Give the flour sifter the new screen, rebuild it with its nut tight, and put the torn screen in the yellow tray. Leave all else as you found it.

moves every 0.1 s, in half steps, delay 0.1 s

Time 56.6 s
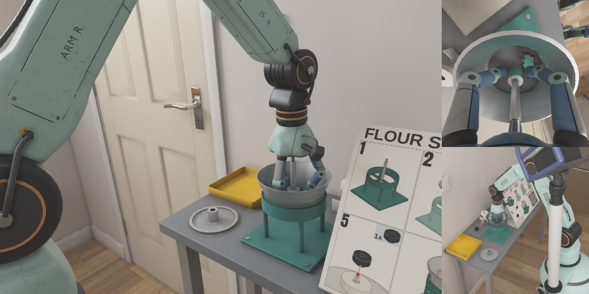C520 R530587410500600500402500521033t500476647i521512647m479512646e478466371

Rt500505500i496498500m504498500
Rt500505500i496498500m504498500
Rt500505500i496497500m504498500
Rt500505500i496497500m504498500
Rt500500499i500499500m504497500
Rt500506497i493496496m506496497
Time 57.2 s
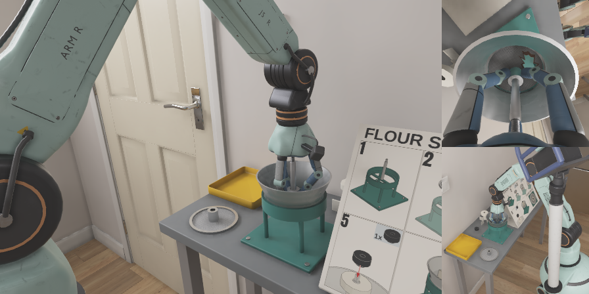C520 R530587410500600500402500521022t500481647i517510647m484509647e478466371

Rt500512494i486492492m513492492
R500498500
R500486500
R500470500
R500452500
R500438500
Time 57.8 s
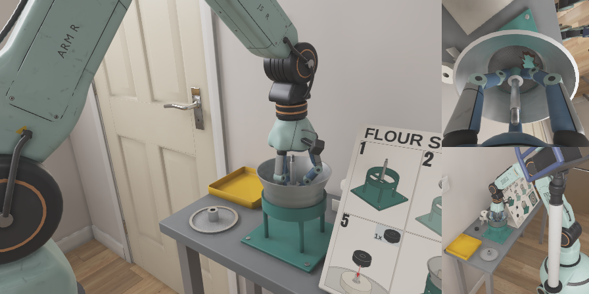C520 R530581410500600500402500521020t500483646i516509646m485509646e475464369

R500434500t500512494i485491492m514492492
R500434500t500514493i483490491m515491491
R500434500t500515493i482489490m517490490
R499436502m517489490
R494442517
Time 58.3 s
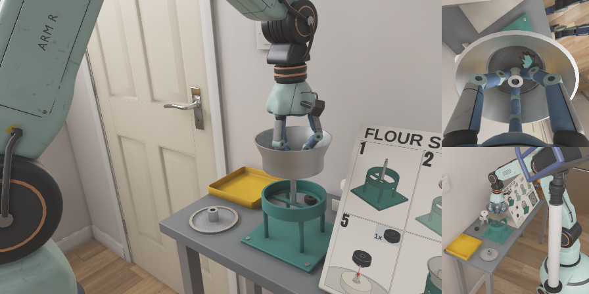C520 R530563410500600500402500521019t500483646i516509646m485509646e468459364

R487456538
R478476569
R471494589
R467508599
R466514596
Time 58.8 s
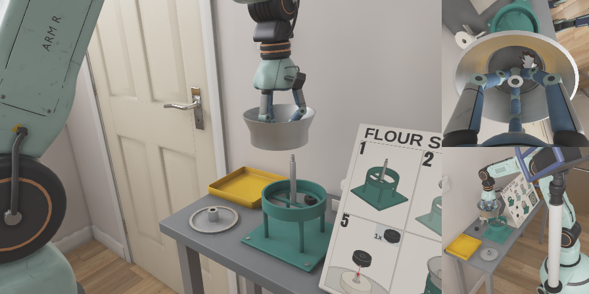C520 R524558429500600499402500521019t500483646i516509646m485509646e468462372

R469522595
R469530593
R470538591
R472546586
R472556579
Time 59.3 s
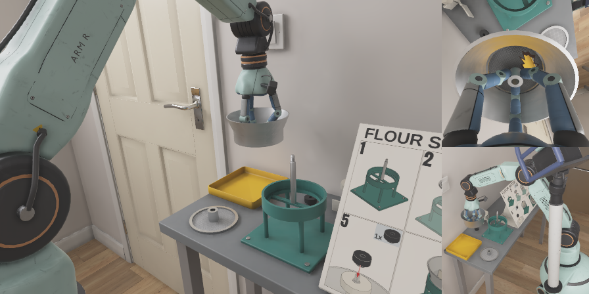C520 R516567455500600499402500521019t500483646i516509646m485509646e471472388

R475566572
R481578561
R485584548
R490586535
R495578521
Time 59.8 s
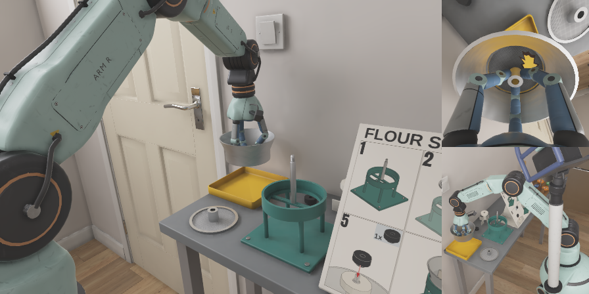C520 R510589470500600499402500521019t500483646i516509646m485509646e473487402

R499560510
R499542504
R500520500
hold
hold
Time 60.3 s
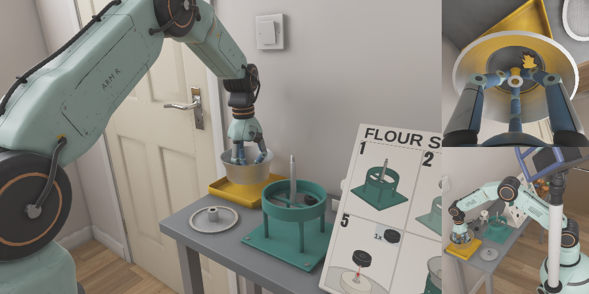C520 R510599472500600500402500521019t500483646i516509646m485509646e474492405

hold
R500516500
R500534500
R500538500
R500530500
R501524498
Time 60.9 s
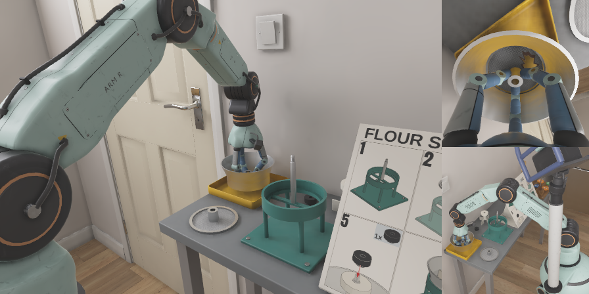C520 R510605472500600500402500521019t500483646i516509646m485509646e476495407

R500518500
R500510500
hold
hold
Rt500508497i491495496m509494496
Rt500499500i499500500m501500500
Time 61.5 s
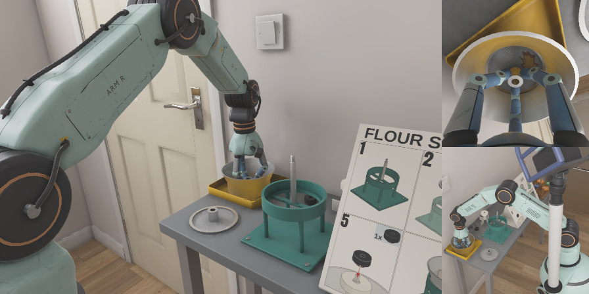C520 R510609472500600500402500521020t500483647i516509646m484509646e476497408

R500498500t500498500i502501500m498501500
Rt500496500i503502500m497502500
Rt500491499i507504499m493504499
R500494500t500492500i507504500m493504500
R498476499i504502500m495503500
R498456499
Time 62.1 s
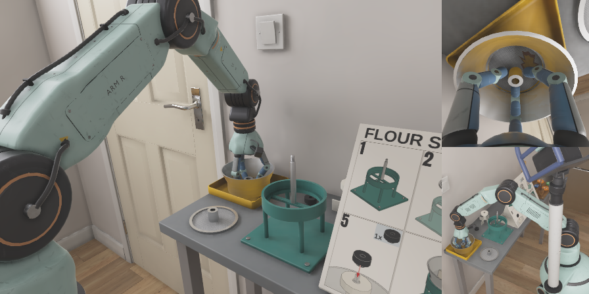C520 R510607472500600500402500521037t500473646i523513646m477513646e476495407

R500440500
R498434495
R480444467
R460462439
R449480423
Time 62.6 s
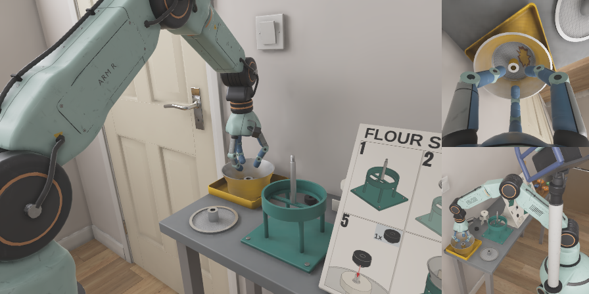C520 R507592467500600500402500521039t500472647i523514646m476514646e471482399

R445492417
R441498414
R443500416
R445506421
R453510430
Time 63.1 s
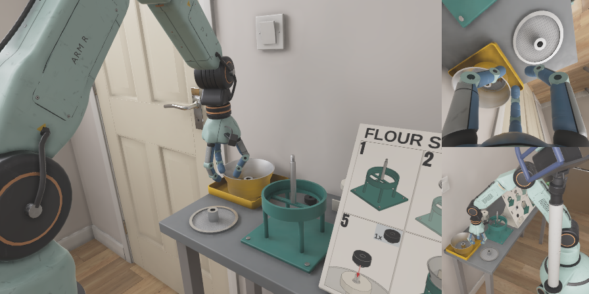C520 R491591444501600501402500521039t500472647i523514646m476514646e463467385

R467514448
R482514468
R492510487
hold
R498500499
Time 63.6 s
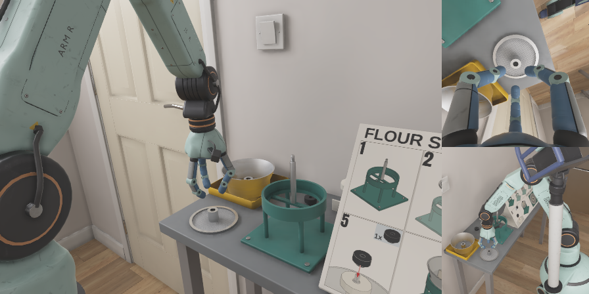C520 R485594434500600500402500521039t500472647i523514646m476514646e462464382

hold
R500500500
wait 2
R501524498
R503548497
R503558499
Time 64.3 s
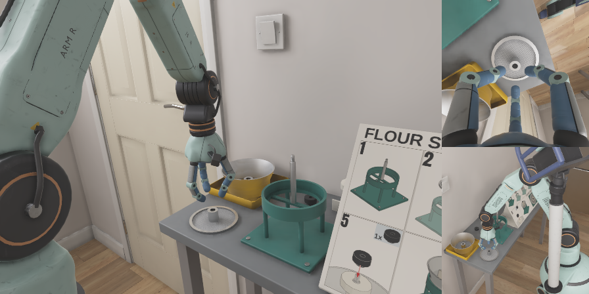C520 R485599434500600500402500521039t500472647i523514646m476514646e464467385

R503556499
R501544498
R501530498
R498516499
hold
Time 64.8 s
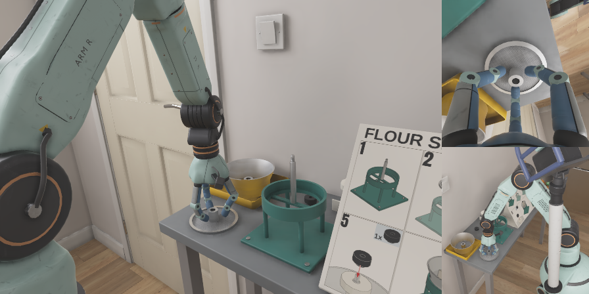C520 R485609433500600500402500521039t500472647i523514646m476514646e467473391

hold
hold
Rt500505500i496498500m504498500
hold
Rt500505500i496498500m504498500
Rt500505500i496498500m504498500
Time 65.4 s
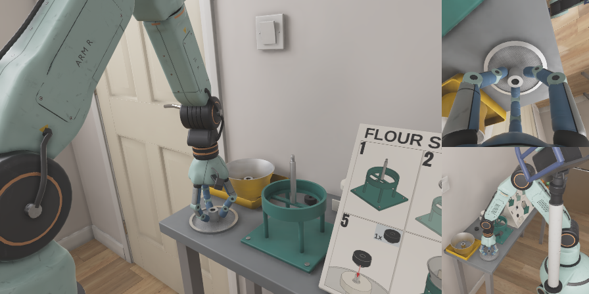C520 R485609433500600500402500521031t500477647i520512646m479512646e467472391

Rt500505500i496498500m504498500
Rt500505500i496498500m504497500
Rt500505500i496498500m504497500
Rt500501500i500499500m500499500
Rt500504497i495497497m505497497
Rt500509495i490494494m510494494
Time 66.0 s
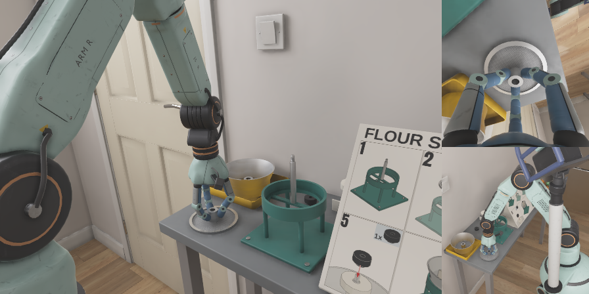C520 R485609433500600500402500521022t500482647i517510647m483510647e467472391

Rt500512495i486492493m514492493
Rt500511495
R502490501i488493494
R502472501m513492493
R503448499
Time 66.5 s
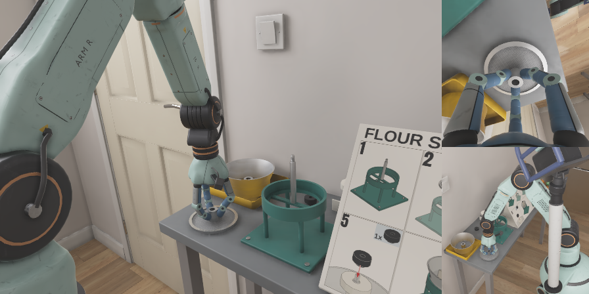C520 R485608434500600500402500521019t500484646i515509646m484510646e466471390

R504426495
R509410493
R516406491
R526406486
R539406480
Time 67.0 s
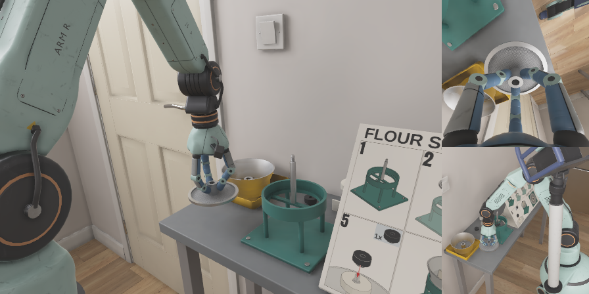C520 R488585432500600500402500521019t500484646i515509646m484510646e460460375

R549412475
R557420471
R567432466
R575442463
R580452458
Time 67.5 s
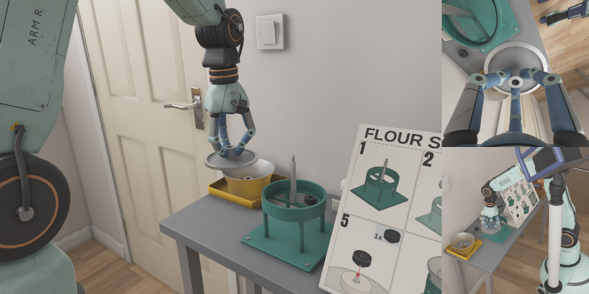C520 R504564424500600500402500521019t500484646i515509646m484510646e458455364

R586464456
R586476456
R580490460
R564500468
R544508477
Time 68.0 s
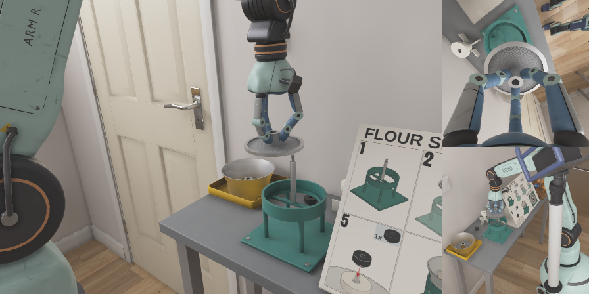C520 R526557412499600500402499521019t500484646i515509646m484510646e465457363

R523510489
R508504496
Rt500509496i488494494
hold
hold
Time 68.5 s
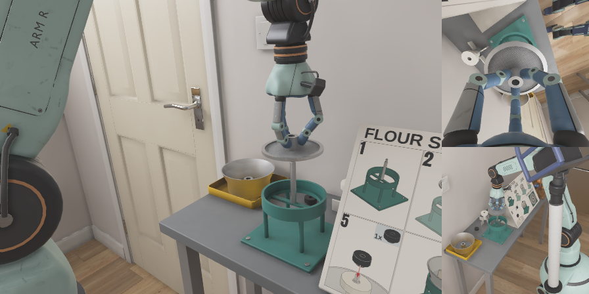C520 R530558410500600500402500521019t500484646i515509646m484510646e467458363

hold
R502512501
R503524499
R503530499
R500528500
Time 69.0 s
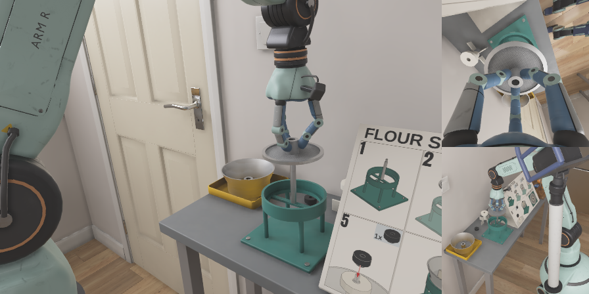C520 R531561410500600500402500521019t500484646i515509646m484510646e468459364

R500522500
R500518500
R500510500
hold
hold
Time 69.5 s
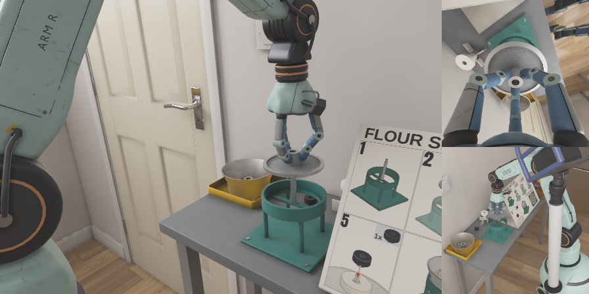C520 R531566410500600500402500521019t500484646i515509646m484510646e470460365

R500518500
R500536500
R500548500
R500552500
R500554500
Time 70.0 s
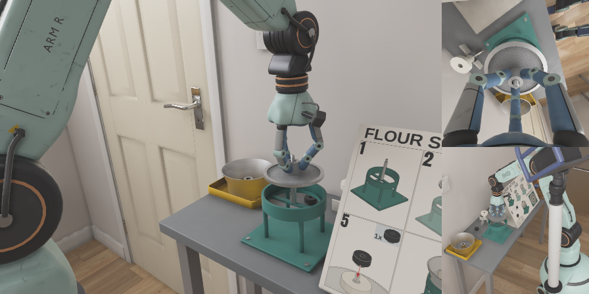C520 R531575410500600500402500521019t500484646i515509646m484510646e473463368

R500550500
R500540500
R500528500
R500522500
R500518500i488494494m514493493
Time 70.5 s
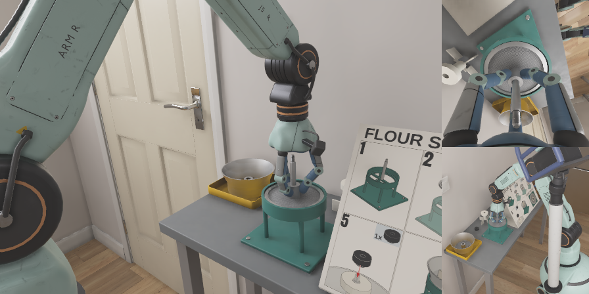C520 R531586410500600500402500521019t500484646i515509646m484510646e477466371

R500512500
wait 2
R500502500t500505498i494497497m507496497
Rt500501500i500500501m501500500
R500500500t500498500i502501500m498501500
Rt500496500i503502500m497502500
Rt500488500i509505500m491505500
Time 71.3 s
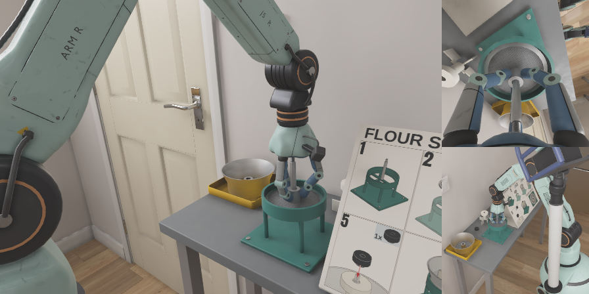C520 R531587410500600500402500521023t500482646i517510646m482511646e478467371

R500496500t500476500i520511500m480511500
R500476500t500476500i521511500m480511500
R500456500i515508500
R498442499
R498432499m498501500
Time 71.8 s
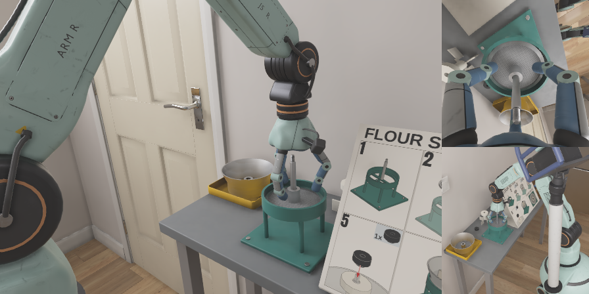C520 R531581410500600500402500521073t500455647i538522646m461523646e474464369

R500428500
R499430504
R493440521
R485452541
R479474567
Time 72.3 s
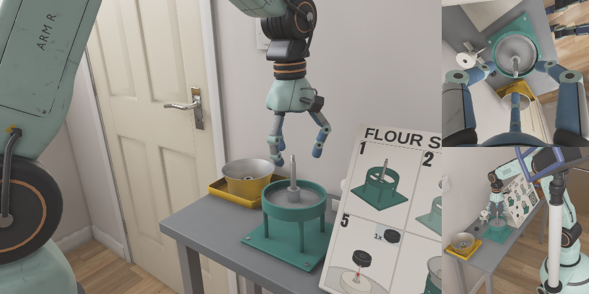C520 R529562413500600500402500521076t500454646i540523646m460523646e468459366

R473490588
R469502595
R465506598
R466510596
R469516595
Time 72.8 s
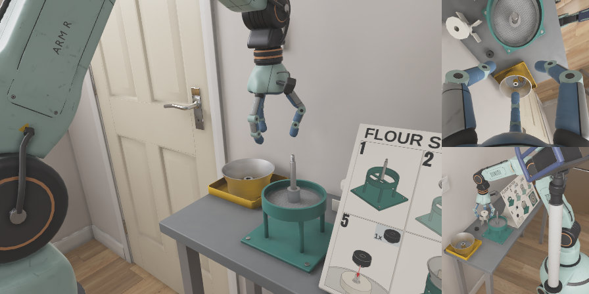C520 R521561437500600499402500521076t500454646i540523646m460523646e469465378

R469524593
R469530593
R469538589
R471548581
R479560567
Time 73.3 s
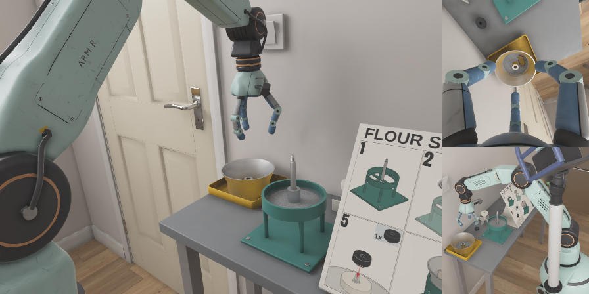C520 R513569462500600499402500521076t500454646i540523646m460523646e471477394

R485564548
R491554526
R497536509
R499518502
R500506500
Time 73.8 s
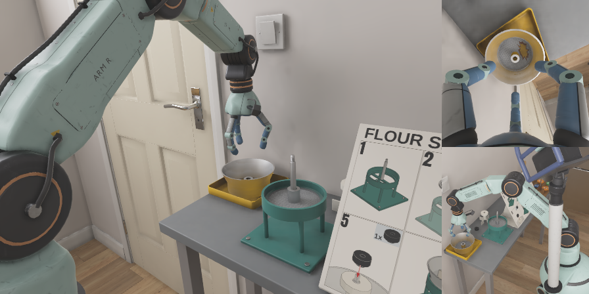C520 R510583471500600499402500521076t500454646i540523646m460523646e472485401

hold
hold
hold
Rt500490501i509505501m491505501
Rt500468499i528516499m472516499
Rt500450490i544526490m456525490
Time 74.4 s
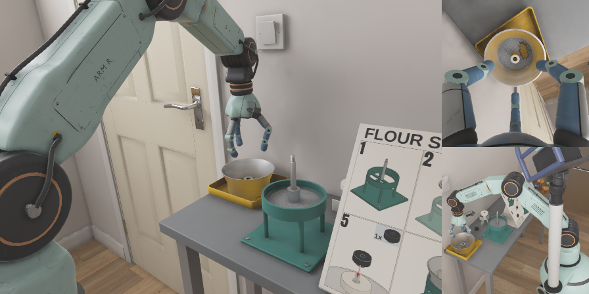C520 R510583472500600500402500521100t500441648i550529648m450529648e472485401

Rt500451481i545526481m455526481
Ri530518482m470517482
Rt500487490
Rt500493493
Rt500494494
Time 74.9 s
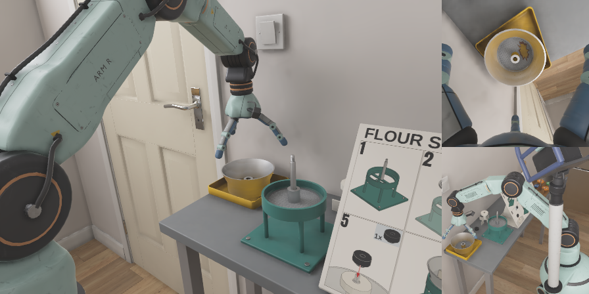C520 R510583472500600500402500521142t500393629i595555629m406554630e472485401

Rt500498497
R500504500t500505504i494496504m506497504
R500518500t500512510i489493509m511494509
R502536501t500512509i489493508m511494508
R502550501t500509507m506497505
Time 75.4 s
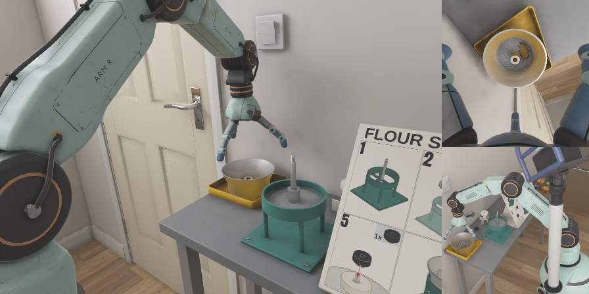C520 R510587472500600500402500521142t500401635i586550636m415549637e473486402

R502556501t500505503i494497503m505497502
R500550500t500502502i496498503m503498502
R500542500t500503503
R500532500t500501500i499499501m503498502
R500524500t500507503i492495505m511494506
